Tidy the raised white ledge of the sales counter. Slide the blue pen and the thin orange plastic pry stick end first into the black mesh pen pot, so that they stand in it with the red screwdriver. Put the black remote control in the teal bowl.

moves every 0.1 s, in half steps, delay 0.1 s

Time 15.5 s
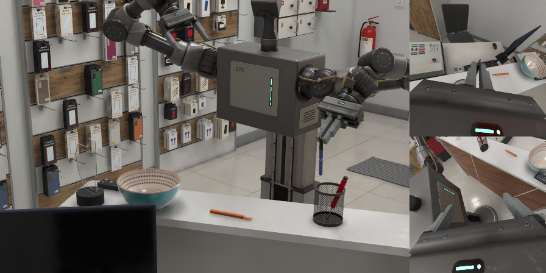C519 R493601785556568452424519438110e420595857 L580638647444553436423495564008e677608712

L503518506
hold
L500500500500500500500
hold
hold
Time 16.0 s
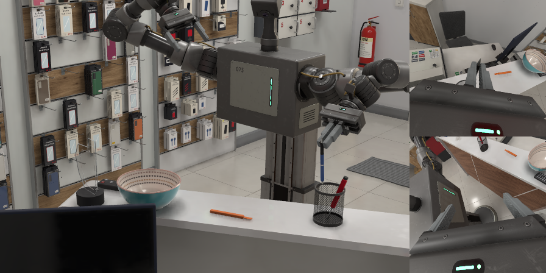C519 R493601786556568452424519438110e420595857 L580641648441549436426499567008e680611714

hold
hold
L500498502
hold
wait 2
L502520504
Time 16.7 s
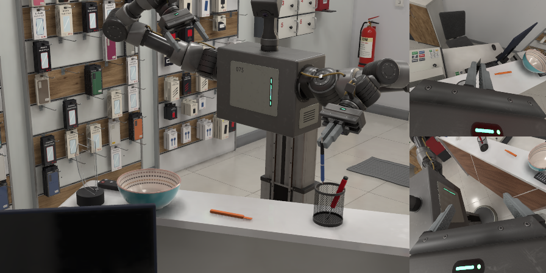C519 R493601786556568452424519438110e420595857 L581641648441549435426499567008e680610715

L505544506
L507560507
L507566507
L509568507
L507564507
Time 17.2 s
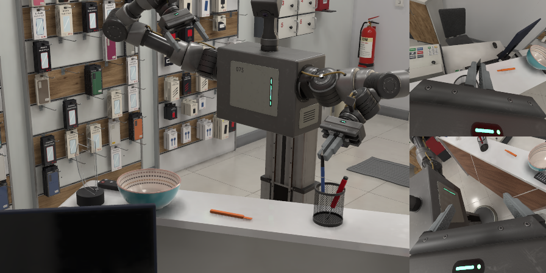C519 R493601786556568452424519438110e420595857 L582652649441549436426499567008e681612716

L505554506
L503544506
L502532504
L502524504500500498500
L502518502
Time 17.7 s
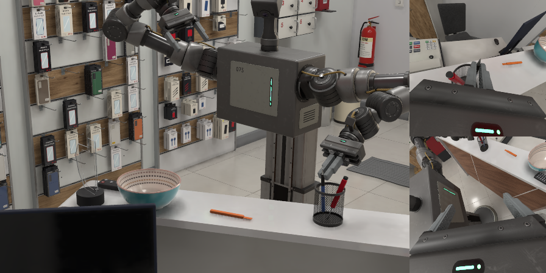C519 R493601786556568452424519438110e420595857 L583665651441548436426499567008e682614716

L502514502500500500514
hold
hold
hold
hold
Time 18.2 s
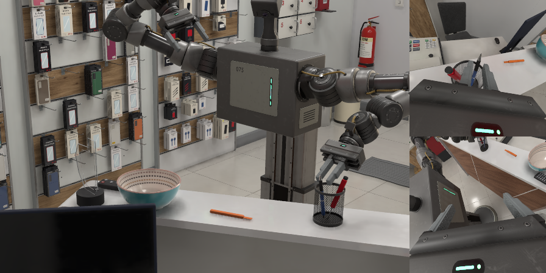C519 R493601786556568452424519438110e420595857 L583668651441549435426500567022e682614716

hold
hold
hold
hold
hold
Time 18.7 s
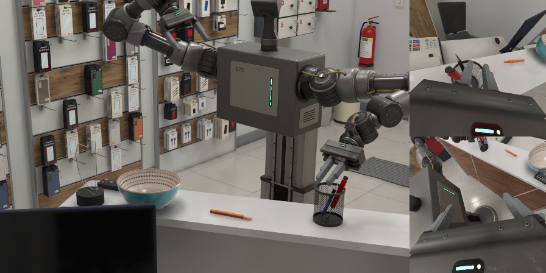C519 R493601786556568452424519438110e420595857 L583668651441549435426500567022e682614716

L501482510500504498500
L498468520502508496500
L479472524505518491500
L454492523511526487500
L435510515510532485500
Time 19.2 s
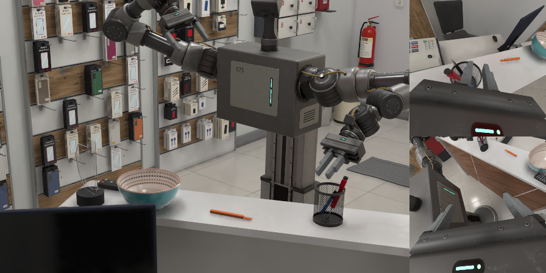C519 R493601786556568452424519438110e420595857 L582663654439552440430501572022e682612717

L425522510510532485500
L418526509510534483500
L419526513508534483503
L421524515506534483500
L419524517506534483504
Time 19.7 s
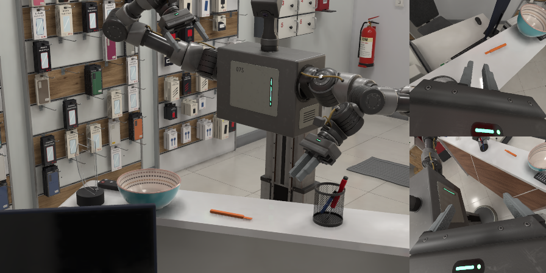C519 R493601785555568452424519438110e420595857 L563668658433565464454502589024e669631698

L419522517506534481500e384562428
L421522515504534481504e389524440
L425518514502532480500e396496449
L425518516502532480504e395484455
L431514514502532480500e402476464
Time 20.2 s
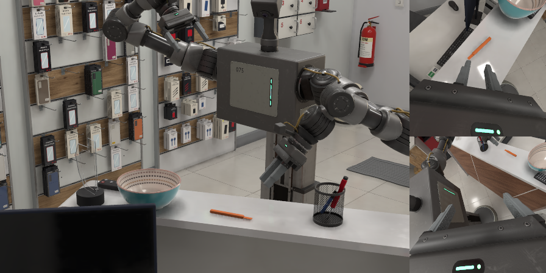C519 R493601785555568452424519438110e421595857 L543674661437577487484503599032e641644681

L433514511502534480503e402466470
L434512507500532480500e403458476
L434512505500532480500e399450481
L438512503498530478500e398444489
L440514501496530478500e397436497
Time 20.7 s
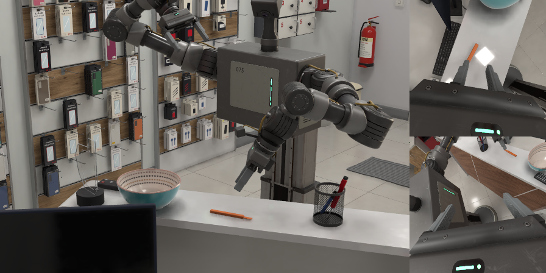C519 R493601786555568452424519438110e421595857 L525678664451587505514502599039e615634673

L441518498496528478500e392436506
L447524496496524478500e397450511
L461532496496518484500e421464513
L479534496497510490500e457482509
L494526499498504496500
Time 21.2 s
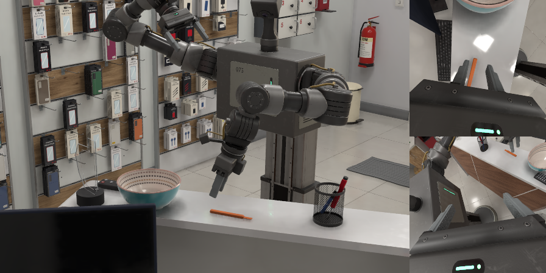C519 R493601786556568452424519438110e421595857 L511683663470594512537500593039e589621675

hold
hold
hold
L498514500e498498500
L496530498500500500497
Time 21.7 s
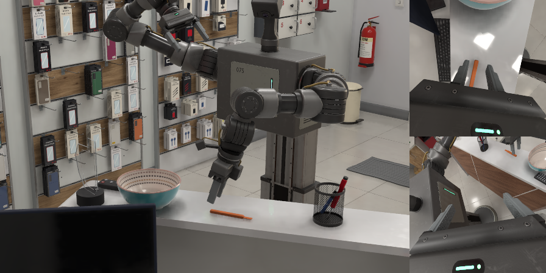C519 R493601785556568452424519438110e421595857 L511686663471595512538500592039e587620675

L498534498e498502500
L500532500e500500500
L502524500e500502500
L502520502500500500496e502512498
L500516500
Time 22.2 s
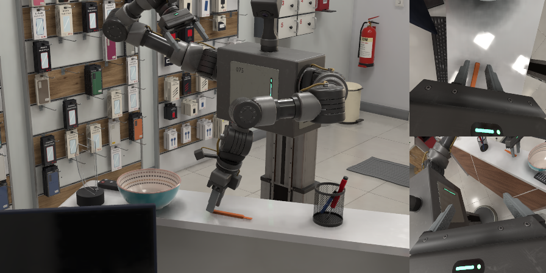C519 R493601785556568452424519438110e421595857 L510694663472595512539500592036e587621675

L498512500
L500508500
hold
hold
L502502500500500500468
hold
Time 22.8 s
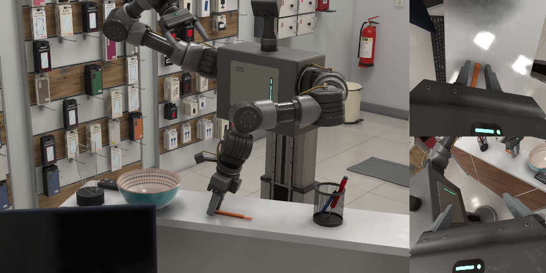C519 R493601786556568452424519438110e420595857 L510696663471595512538500592032e587623675

hold
L500502500
hold
hold
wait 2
L506480499500498504500
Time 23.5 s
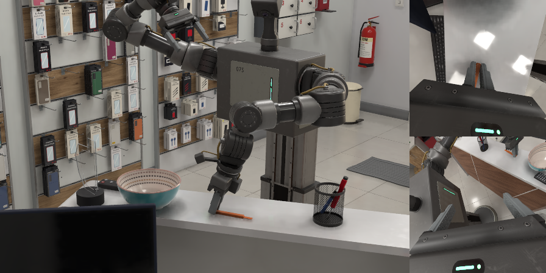C519 R493601786556568452424519438110e420595857 L510696663472595512538500592011e587623675

L516454500499496510500
L532430499498494520500
L548420501499490530500
L560418499500488536500
L564426499500488538500
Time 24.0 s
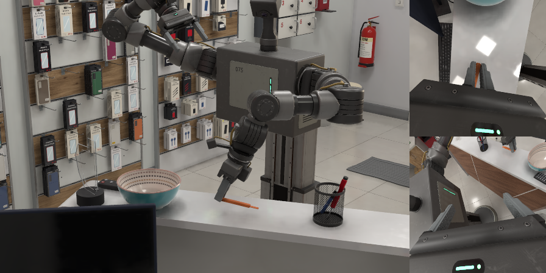C519 R492601786556568452424519438110e420595857 L516684663459591509534506594011e603620674

L562432499500488538500
L560436499500488538500
L560440499498488538500
L560442499498488538500
L562444497498488538500
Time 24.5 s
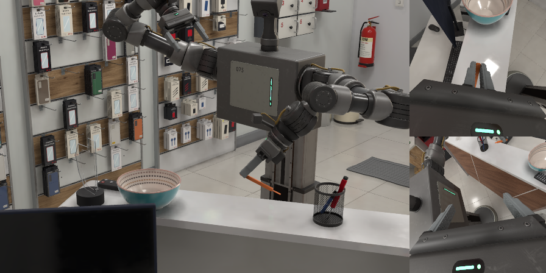C519 R493601785556568452424519438110e420595857 L532666663431572501519516597011e638625679

L564444497498488538500
L566446497498488538500
L564448497498488538500
L566450497498488538500
L566454499498488538500
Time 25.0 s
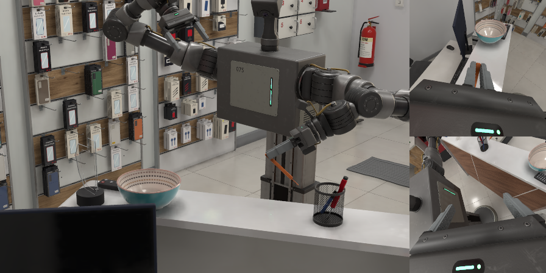C519 R493601785556568452424519438110e420595857 L548652662411545491501522598011e666630696

L566456499498488538500e571510575
L568458497498488538500e559512576
L572462494498488538500e552514571
L572468494498488538500
L572476496498488538500
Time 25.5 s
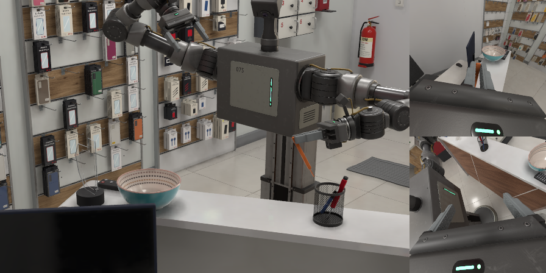C519 R493601786556568452424519438110e420595857 L566641661403513480483521596011e683633716

L568488495498490534500
L556506494499492526500
L538518494500496516500
L518518496501498508500
hold
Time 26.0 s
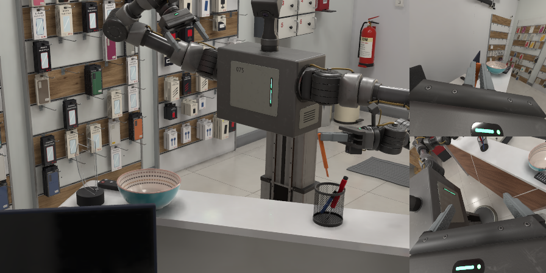C519 R493601786556568452424519438110e420595857 L582639660405488472470516594011e690635727

hold
hold
hold
hold
L506522497
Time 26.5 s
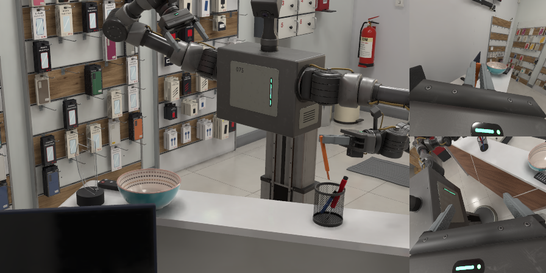C519 R493601786556568452424519438110e420595857 L582640660405487472470515594011e690636727

L510544495
L511560495
L513566493e495512489
L515568494e495514489
L515564494
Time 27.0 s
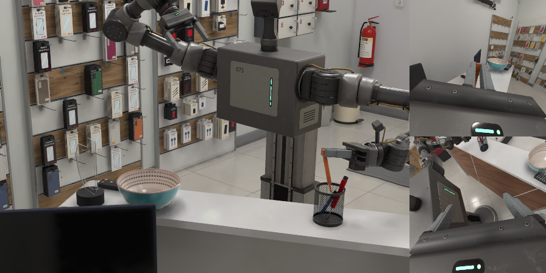C519 R493601786556568452424519438110e420595857 L584650659405487472470515594011e689637726

L511554495
L508544495
L506532497
L506524497
L504516500
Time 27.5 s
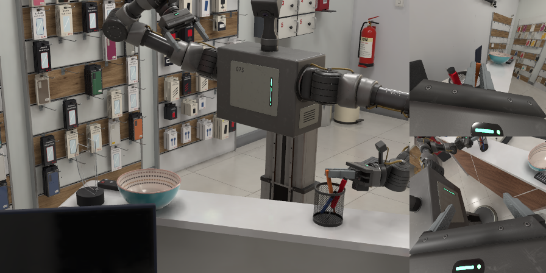C519 R493601785556568452424519438110e420595857 L587665657405487472470515594011e687639721

L502512500500500500513
L502508500
hold
hold
hold
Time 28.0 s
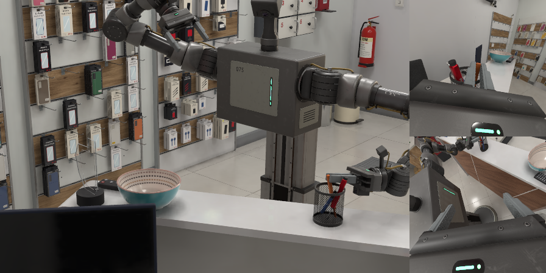C519 R493601786556568452424519438110e420595857 L588667657405486472470515594011e686639720

hold
hold
hold
hold
hold
R496508480504494498496 L505480506
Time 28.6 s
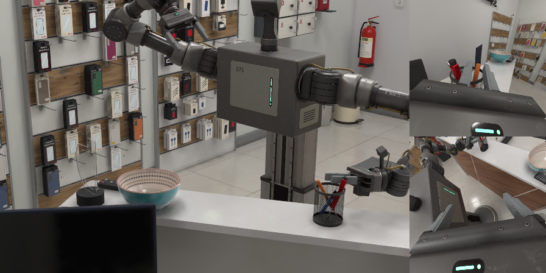C519 R493601786556568452424519438110e420595857 L588668657405487472470515594024e686639720

R491518455506488497490 L509460511
R486532427510484495500 L512440521
R482544411511482495494 L509426529500500500516e529488559
R478552406510484495500 L506418540e531486565
R474558406508486497495 L503414548500500500540e525484564
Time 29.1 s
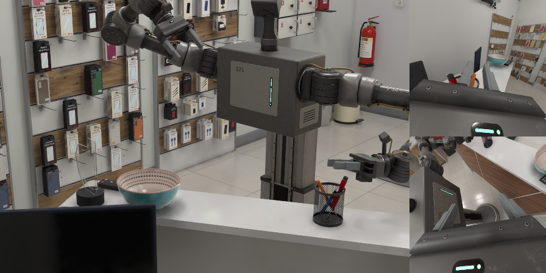C519 R491607773562569462431525432094e420597845 L590656661405487472470515594024e691637729

R472562410506488497500 L500420552500500500540
R470566413504488500496 L495428549500500500540
R469570415502490502500 L494444539498502500540
R467574415502492504496 L497462526500502500536
R465578417500494504500 L499482512
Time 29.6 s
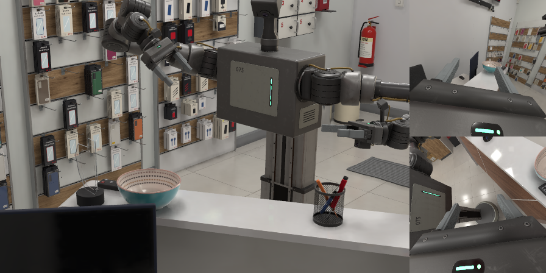C519 R484623750568569474441530425085e424600825 L590637673405487472470516594088e696632742

R463582422499494506497 L500494504500500502500
R460582428499494508500
R456584430497492510500
R454586433497492512500
R451586435496492517496
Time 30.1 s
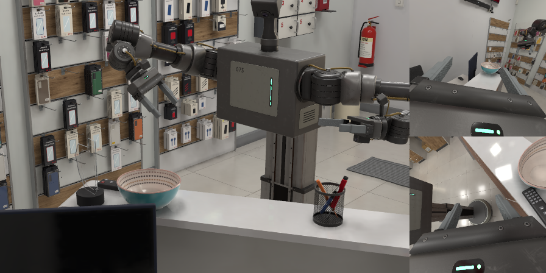C519 R474644730566572479445528421078e431603809 L589635675405486472470515594110e696632744

R447586435494490519500
R445584438494486521500
R441584436493484525500
R437580435491482527500
R437572436489480529500
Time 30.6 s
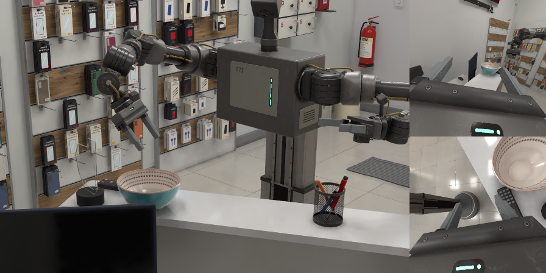C519 R460666714556581483451516415074e447605788 L589635675405486472470515594110e696632744

R445560442491478529500
R459546456492482523500
R475534471494486517500 L498498502
R486518485
hold
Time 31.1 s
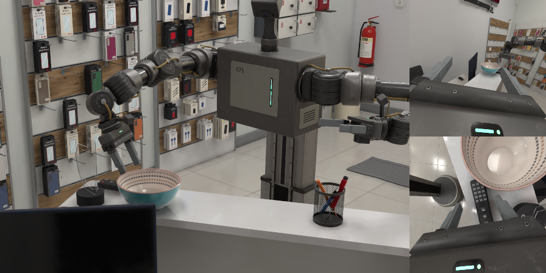C519 R448681701541590485464501407074e462619773 L589635674405486472470515594110e696632744

R498500500500500500500
R500500500
hold
R500504500500500500497
R498520500
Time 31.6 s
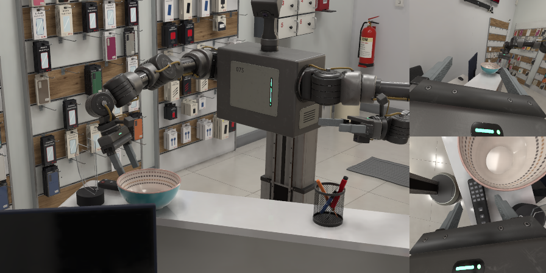C519 R448681700540591486465500406074e463621773 L589635675405486472470515594110e696632744

R498538500
R500546500
R500544500
R500536500
R500528502498500500497
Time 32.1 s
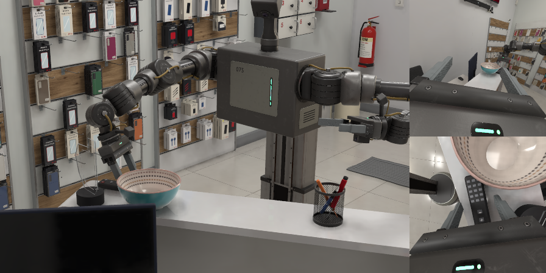C519 R448690700540591486465501406071e462626772 L589635675405486472470515594110e696632744

R500522502
R498514500
R498508500
hold
hold
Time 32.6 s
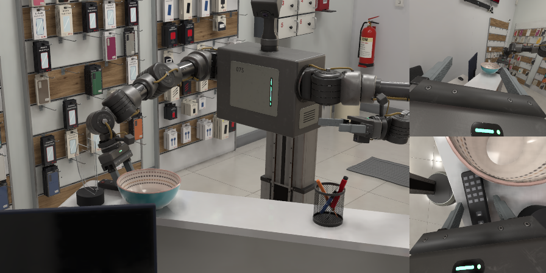C519 R448695700540590485465500406068e462629773 L589635675405486472470515594110e696632744

R500500500500500500460
R500500500500500500460
R500500500500500500460
R500500500500500500460
R500500500500500500490
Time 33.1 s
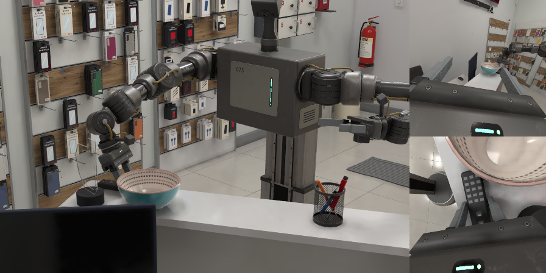C519 R448695700540590485465500406046e462629773 L589635675405486472470515594110e696632744

R500500502500500500490
R500500502500500500490
hold
hold
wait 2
R496486517
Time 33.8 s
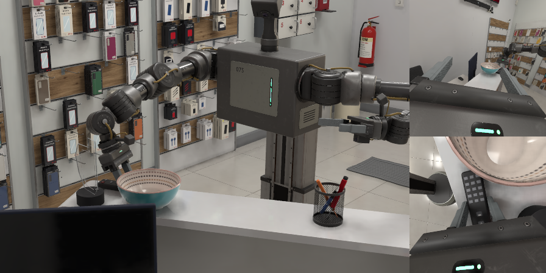C519 R448695700540590485465500406044e462629773 L589635675405486472470515594110e696632744

R492470535500502500500
R492444551498506498500
R498426555494510497500
R511414529489518493500
R524414497485526490500
